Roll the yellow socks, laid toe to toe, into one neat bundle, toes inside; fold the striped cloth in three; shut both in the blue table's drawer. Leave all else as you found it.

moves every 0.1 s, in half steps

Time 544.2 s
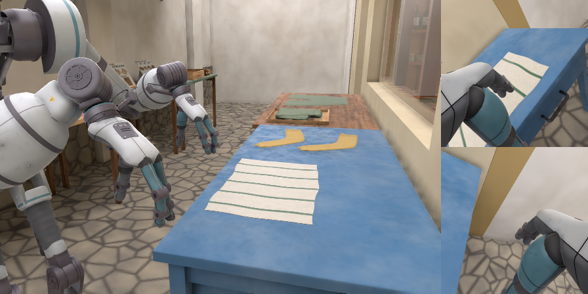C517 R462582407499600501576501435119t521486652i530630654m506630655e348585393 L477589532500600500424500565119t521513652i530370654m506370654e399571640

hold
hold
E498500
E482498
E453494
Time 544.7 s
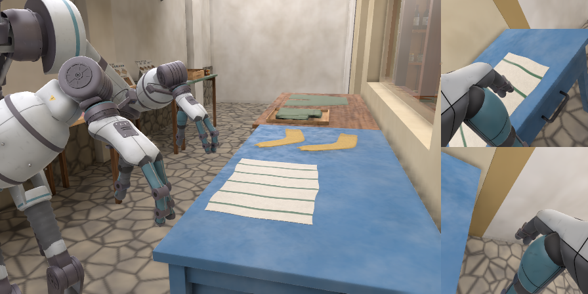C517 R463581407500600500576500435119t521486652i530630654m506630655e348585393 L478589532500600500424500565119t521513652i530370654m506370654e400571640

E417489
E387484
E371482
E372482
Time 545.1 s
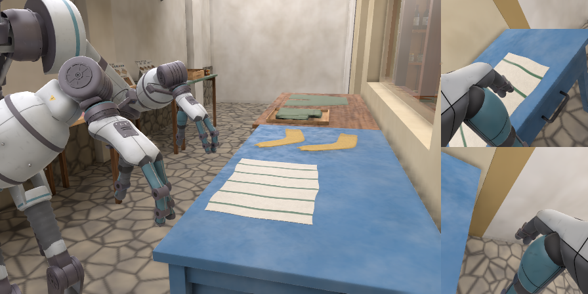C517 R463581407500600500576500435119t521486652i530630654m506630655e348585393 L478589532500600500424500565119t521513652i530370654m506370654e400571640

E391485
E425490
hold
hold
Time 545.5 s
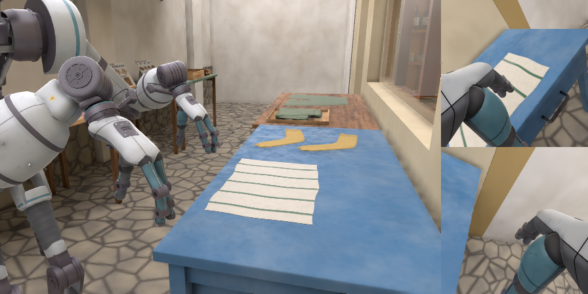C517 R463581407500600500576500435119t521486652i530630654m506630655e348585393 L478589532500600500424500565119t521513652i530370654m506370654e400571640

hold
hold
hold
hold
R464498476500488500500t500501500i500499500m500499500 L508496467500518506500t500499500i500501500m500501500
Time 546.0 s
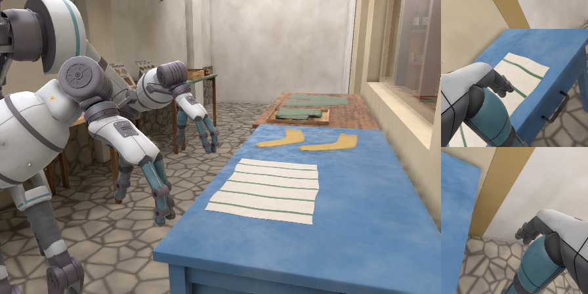C517 R463581407500600500576500435119t521486652i530630654m506630655e348585393 L478589532500600500424500565119t521513652i530370654m506370654e400571640

R426498450500476500500t500504501i500496501m500496500 L516490433498534507500t500496501i500504501m500504500
R402500432500470500500t500507501i500493501m500493500 L519486415500540503500t500493501i500507501m500507500
R402502432502468499500t500509501i500491501m500490500e371488445 L516486412500536494500t500491501i500509501m500510500
R401498435502468499500t500510500i500491500m500490500 L515486413500536494500t500490500i500509500m500510500
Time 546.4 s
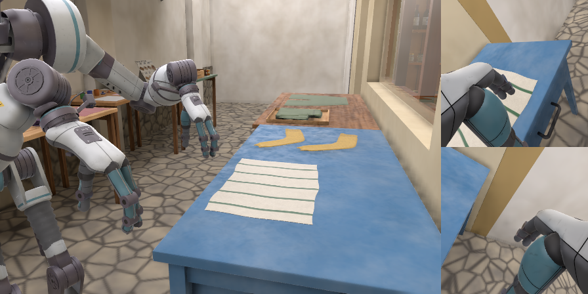C517 R449581397499600500586500448111t522492653i530623655m506624654e327584384 L480587520498600500440498580111t522508653i530377655m506376654e420563638

R403496436500468500500t500510500i500491500m500489500 L516486415497538497500t500490500i500509500m500511500
R403498436500468500500t500510500i500490500m500489500 L518488416497540500500t500490500i500510500m500511500e604452461
R405500436501470502500t500510500i500490500m500489500 L519488415498540501500t500490500i500510500m500511500e606438461
R412500441503472500500t500511500i500490500m500490500 L518488423500534500500t500489500i500510500m500510500e594446456
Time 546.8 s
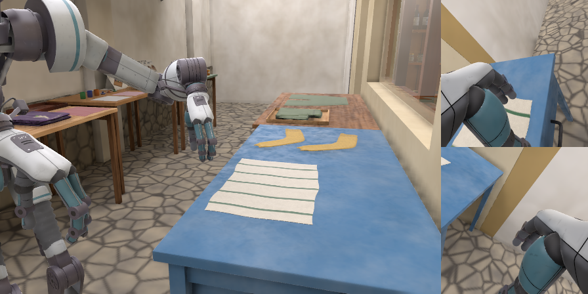C517 R427581383500600499596500471081t522507653i530608655m506608654e302579376 L484585500500600501466499594081t522493653i530392655m506392654e442552630

R420498447503474500500t500511500i500490500m500490500 L516488433499530498500t500489500i500510500m500510500e569480448
R423500450502476499500t500510500i500490500m500490500 L513492436497530500500t500490500i500510500m500510500e545540430
R420498447500474500500t500510500i500489500m500489500 L515490432498532501500t500490500i500511500m500511500e534580405
R415500444501472502500t500508500i500495500m500495500 L517490425498534501500t500492500i500505500m500505500e538578394
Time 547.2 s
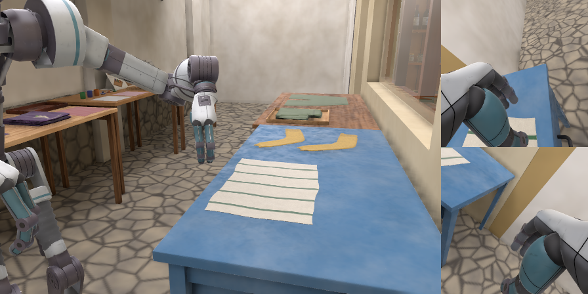C517 R413581375500600500599500486058t522519653i530597655m506597655e281571372 L487583489500600501485499599058t522481653i530403655m506403655e454557616

R410498438501472502500t500502500i500496500m500496500 L518488416498538501500t500498500i500504500m500504500e546550391
R414502442501474502500t500502500 L516492423500536500500t500498500
R446498462500482500500i500496500 L509490450500522500500i500504500
R480498486t500508499i500493499m500496499 Lt500492499i500507499m500503499
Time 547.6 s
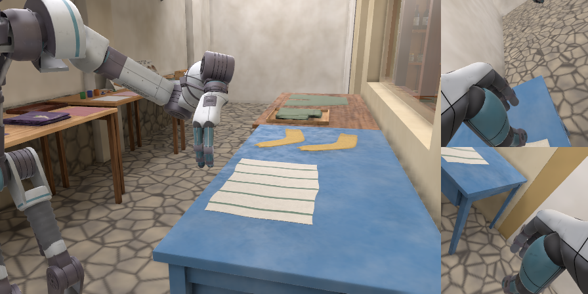C517 R395581362500600500600500506046t522524653i530590655m506591654e263560371 L490581472500600500510500599046t522476653i530410655m506409654e462564597

Rt500501500i500500499m500499500 Lt500499500i500500499m500501500
Ri500503500m500501500 Li500497500m500499500
hold
Lm500499500
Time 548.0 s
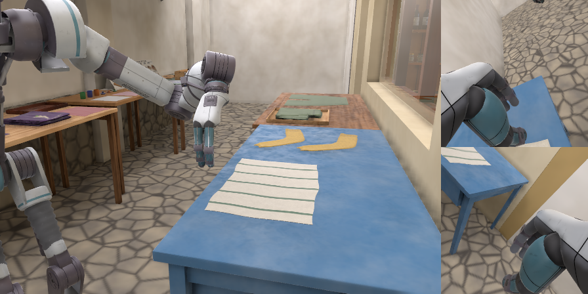C517 R396580363500600500600500507044t521526653i530590655m506591654e263560371 L490581472500600500510500599044t522474653i530409655m506409654e462564597

B500501500
B500503501
B500506502
B499508503
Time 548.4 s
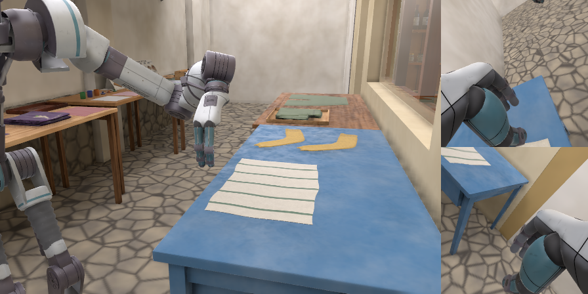C517 R396580363500600500600500507045t521525653i530591655m506591654e264560372 L491580473500600500510500599045t522474653i530409655m506409654e462564599

R501500502 B499510503
B499511503
B500512503
B499514504
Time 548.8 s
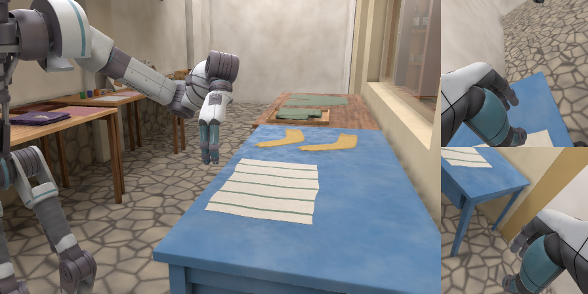C517 R400580368500600500600500508045t521525653i530591655m506591654e268560375 L494580478500600500509500600045t521474653i530409655m506409654e464564603

B499516505
B499518506
B499520506
B499521506
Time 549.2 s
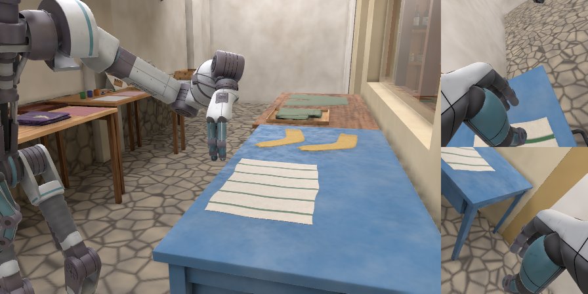C517 R407580374500600500600500510045t521525653i530591655m506591654e274560379 L499580486500600500508500600045t521474653i530409655m506409654e467564611

B499523507
B499524507
B498526508
B498527508
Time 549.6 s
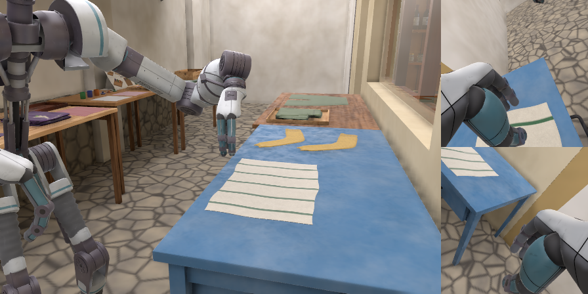C517 R414581382500600500599500511045t521525653i530591655m506591654e283560386 L504581496500600500506500600045t521474653i530409655m506409654e471564621

B498529509
B498530509
B498532509
B498533510
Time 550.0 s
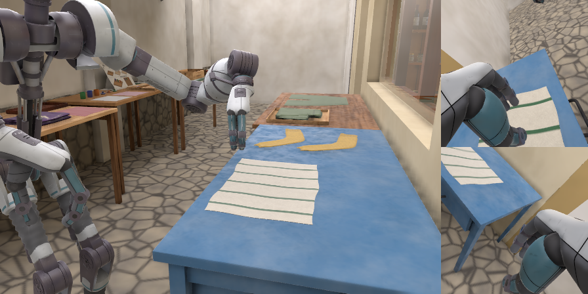C517 R425581394500600500599500514045t521525653i530591655m506591654e293560394 L512581510500600500503500600045t521474653i530409655m506409654e476564635

B498534510
B498535511
B498536511
B497537511
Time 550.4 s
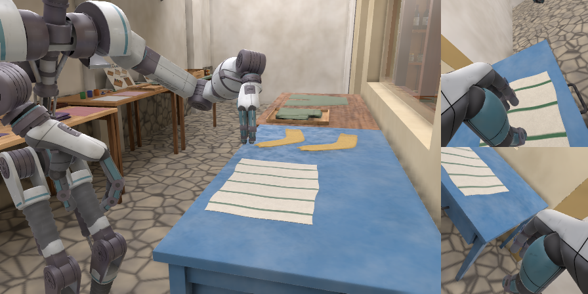C517 R436581408500600500599500517045t521525653i530591655m506591654e306560405 L520581526500600500501500600045t521474653i530409655m506409654e480564650

B497538511
B497540512
B498540512
B498541512
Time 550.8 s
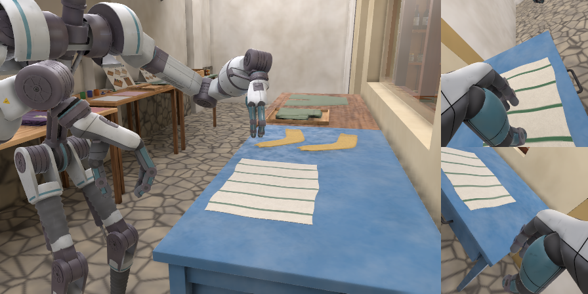C517 R451580426500600500598500520045t521525653i530591655m506591654e319560417 L530580548500600500497500600045t521474653i530409655m506409654e485564668

B497541512
B497542513
B497543513
B497543513
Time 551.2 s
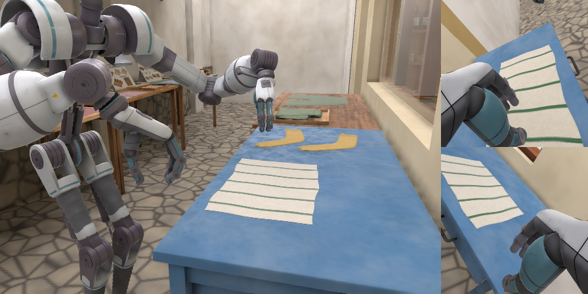C517 R462581442500600500597500523045t521525653i530591655m506591654e332560430 L538581565500600500494500600045t521474653i530409655m506409654e490564687

B497544513
B497544513
B497544513
B497544514
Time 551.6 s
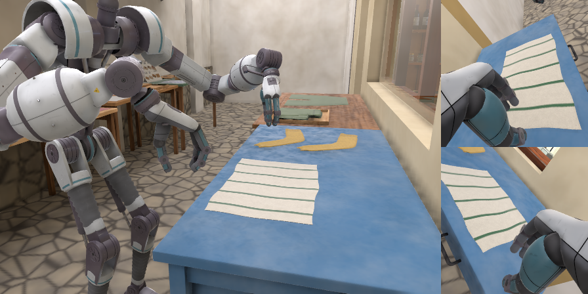C517 R477581463500600500596500527045t521525653i530591655m506591654e346560445 L547581590500600500490500599045t521474653i530409655m506409654e494564707

B497544514
B497544513
B497544513
B497544513
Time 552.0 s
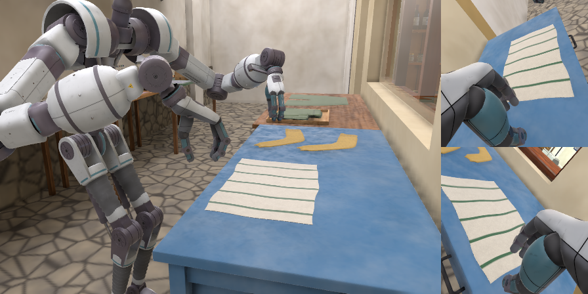C517 R489581483500600500595500531045t521525653i530591655m506591654e359560460 L555581613500600500486500599045t521474653i530409655m506409654e497564727

B497544513
B498544513
B498543513
B497543513
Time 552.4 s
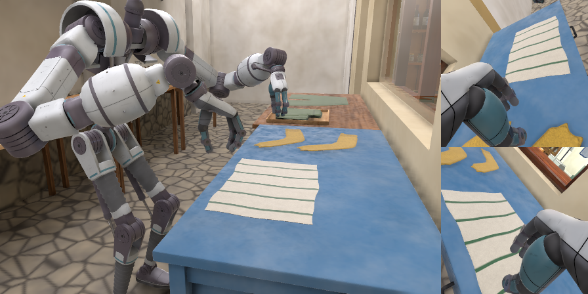C517 R501580504500600500594500534045t521525653i530591655m506591654e372560475 L562581635500600500482500598045t521474653i530409655m506409654e500564748

B497542513
B497542513
B497541512
B497540512
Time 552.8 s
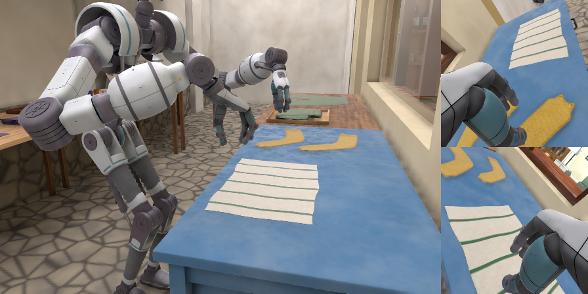C517 R512580523500600500593500538045t521525653i530591655m506591654e383560490 L567581657500600500479500598045t521474653i530409655m506409654e502564767

B498539512
B498539512
B498538511
B497537511
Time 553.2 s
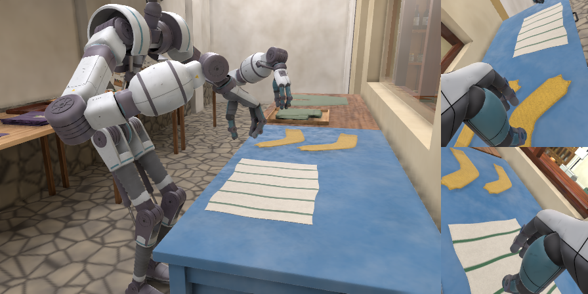C517 R521581542500600500591500541045t521525653i530591655m506591654e394560505 L572581678500600500475500597045t521474653i530409655m506409654e503564786

B497535511
B498534510
B498533510
B498532509
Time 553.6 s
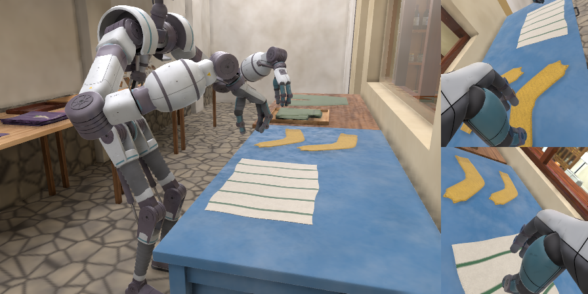C517 R528580559500600500590500543045t521525653i530591655m506591654e402560518 L576580696500600500473500596045t521474653i530409655m506409654e503564802

B498531509
B498529509
B498528509
B499526508
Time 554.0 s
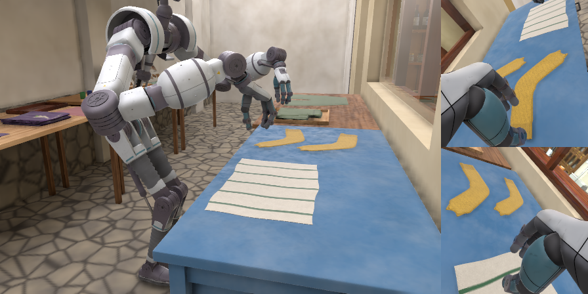C517 R534580574500600500589500546045t521525653i530591655m506591654e409560529 L578581712500600500470500595045t521474653i530409655m506409654e503564816

B499525507
B499523507
B498522507
B499520506
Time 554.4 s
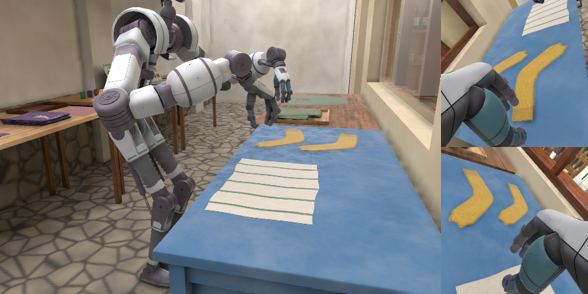C517 R538581584500600500588500547045t521525653i530591655m506591654e415560538 L580581723500600500469500595045t521474653i530409655m506409654e503564827

B499518505
B499516505
B499515505
B499513504
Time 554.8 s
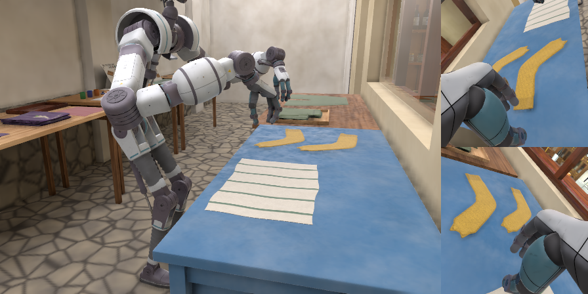C517 R542581594500600500587500549045t521525653i530591655m506591654e419560545 L581581733500600500467500594045t521474653i530409655m506409654e502564835

B499511503
B499510503
B500508502
B500506502
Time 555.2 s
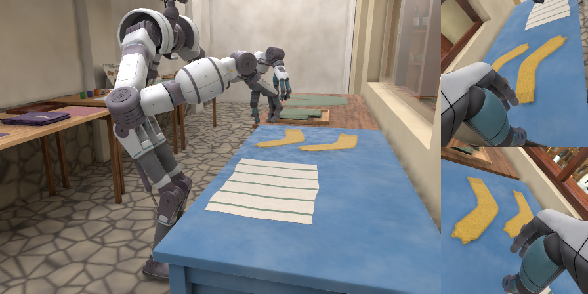C517 R544580599500600500587500549045t521525653i530591655m506591654e421560549 L582581739500600500466500594045t521474653i530409655m506409654e502564840

B500504501
hold
hold
hold
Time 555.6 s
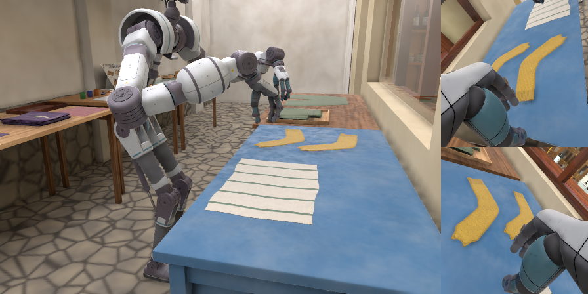C517 R544580600500600500587500550045t521525653i530591655m506591654e421560550 L582581740500600500466500594045t521474653i530409655m506409654e502564841

hold
hold
hold
R529500517500504500500 L536502465500508500500t500501500
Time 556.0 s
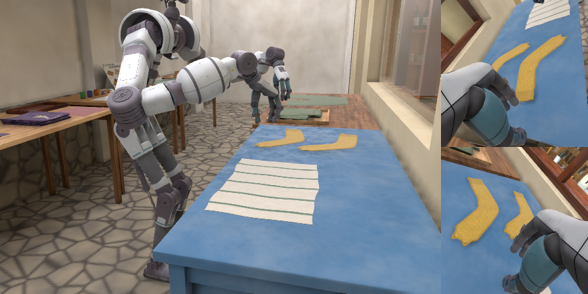C517 R544580600500600500587500549045t521525653i530591655m506591654e421560550 L582581740500600500466500594045t522474653i530409655m506409654e502564841

R559502534500508500500 L571502431500514500500
R580506545500508500500 L595504406500518500500
R582510542500508500500 L599506407500518500500
R574508544500510500500 L594506409500518500500
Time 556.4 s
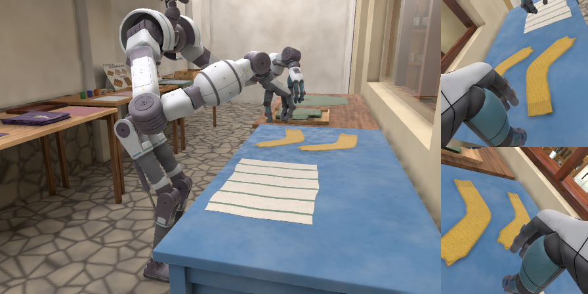C517 R560582609499600500590501544045t521525653i530591655m506591654e437567556 L601582722499600500478499598046t521475653i530409655m506409654e520567822

R570504545499510498500 L588504412499518498500
R570506545499510498500 L586504413499518496500
R573512542499508498500 L590510412499518496500
R573518542499508498500 L594514411499518498500
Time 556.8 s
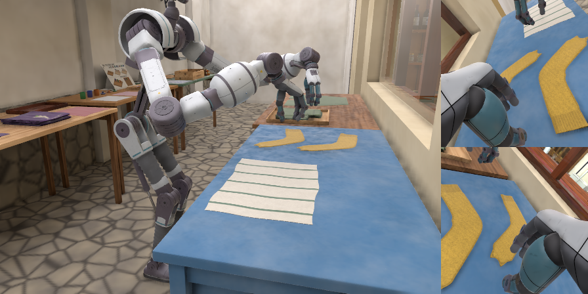C517 R572583617499600500592501539045t521525653i530591655m506591654e453571565 L616583707499600500490500599046t521475653i530409655m506409654e536565799

R573520542501510498500 L592516411499518498500
R572522543501510498500 L590518412499518498500
R567526540499510498500 L586522413499518496500
R557536534499508498500 L582528418499516496500
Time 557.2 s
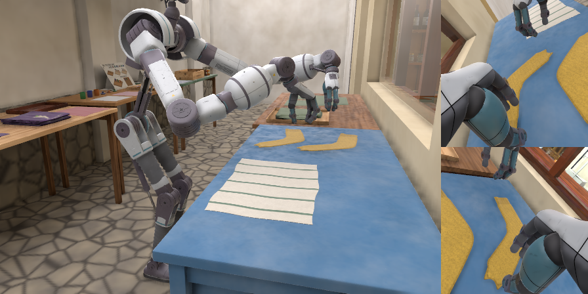C517 R588588626499600500595501532045t521525653i530591655m506591654e466575574 L636587686499600500505500600046t521475653i530409655m506409654e549556774

R549542530499508498500 L575536426499514496500
R537546521499506498500 L565546439499514498500
R524544512499506498500 L550554454499512498500
R509534504 L528548472499508496500
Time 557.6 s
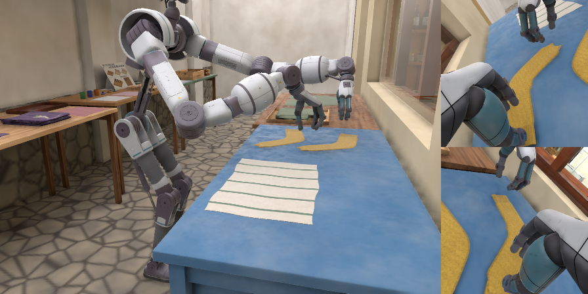C517 R595597630499600500596501528045t521525653i530591655m506591654e471578581 L648596675498600500514500599046t521475653i530409655m506409654e556544749

R501516502 L511526489501504496500
hold
R499498502
hold
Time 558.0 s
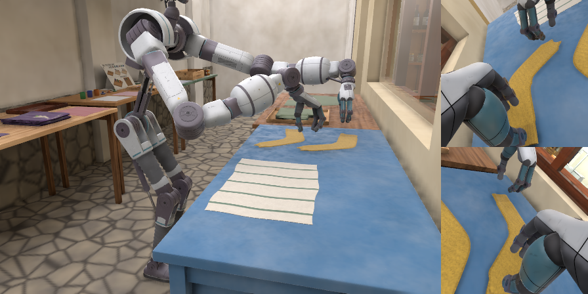C517 R595598630500600500596500528045t521525653i530591655m506591654e471579581 L649598674500600500515500599046t521475653i530409655m506409654e557542745

L500504500
hold
R501500498
hold
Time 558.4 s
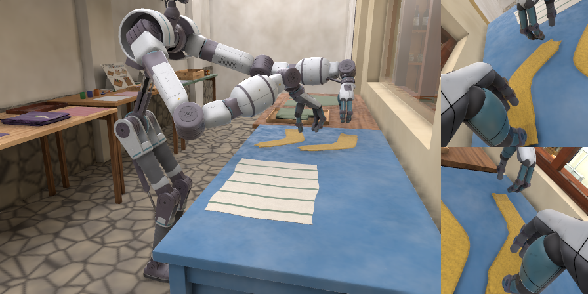C517 R595598630500600500596500528045t521525653i530591655m506591654e471579581 L649598674500600500515500599046t521475653i530409655m506409654e556542746

hold
hold
R503522497 L504520493499498498500
R509540494 L507540488499498496500
R508556492 L506554484498496494500
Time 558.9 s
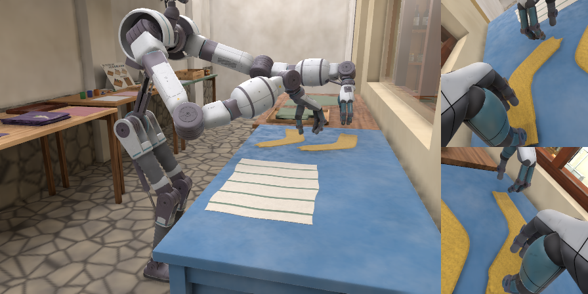C517 R596602629500600500596500528045t521525653i530591655m506591654e470580582 L649602673501600500514500599046t521475653i530409655m506409654e556543744

R511552493 L508550485498496492500
R505550497500502500500 L506548490500496492500
R504546499 L503546495500496492500
R501540498 L499542498498496492500
